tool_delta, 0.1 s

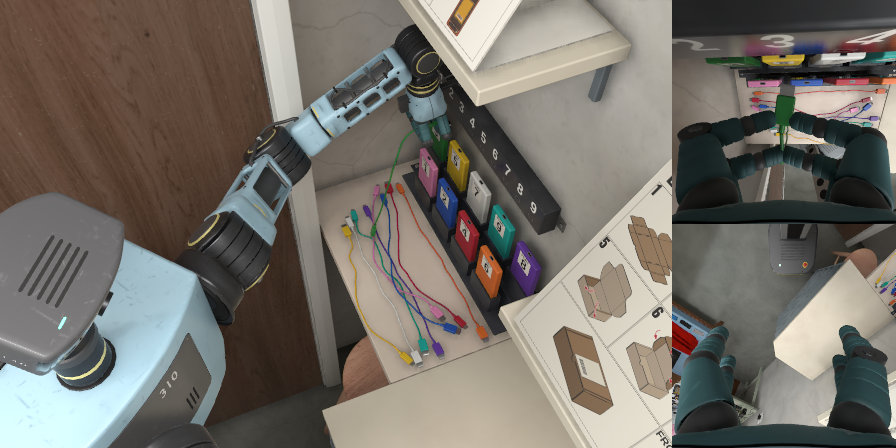R -129 675 122, 0 100 0, 49 0 87, 112, tips 19 -66 131, 19 66 131, -19 66 131, -19 -66 131. L 121 952 928, 12 99 9, 31 5 -95, 9, tips 19 12 108, 19 -14 110, -19 -6 105, -19 5 104. Base. Camera 1240, -5 80 60, 100 6 0

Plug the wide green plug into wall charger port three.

R500500500500500500500 L511501502505508489491t500487490i500521481m500511489r500489490 B500500500
